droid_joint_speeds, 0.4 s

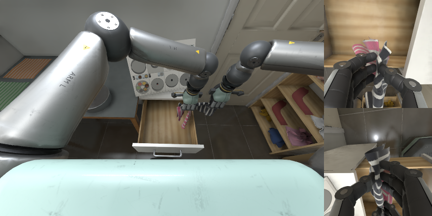R joints 113 56 -118 123 -73 0 -24, 466 -282 871, 12 0 -99, -99 2 -12, 0, tips 0 -9 144, 23 12 147, 0 9 146, -23 12 147. L joints 103 -14 -111 82 -69 10 5, 471 -143 841, 10 1 -100, 99 -3 10, 1, tips 0 9 144, 23 -11 147, 0 -9 146, -23 -11 146. Torso joints 661. Base. Head 0 58. Camera 124 -3 1373, 53 0 -85, 0 -100 0

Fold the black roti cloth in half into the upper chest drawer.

[0.01, 0.03, 0.00, 0.00, -0.01, 0.01, -0.04, 1.00, 0.000, 0.000, 0.000, 0.000, 0.000, 0.000, 0.000, 0.000, 0.000, 0.000, 0.000, 0.000, -0.01, -0.04, 0.00, -0.06, 0.00, 0.01, -0.01, 1.00, 0.000, 0.000, 0.000, 0.000, 0.000, 0.000, 0.000, 0.000, 0.000, 0.000, 0.000, 0.000, 0.000, 0.000, 0.000, 0.000, 0.00, 0.00]
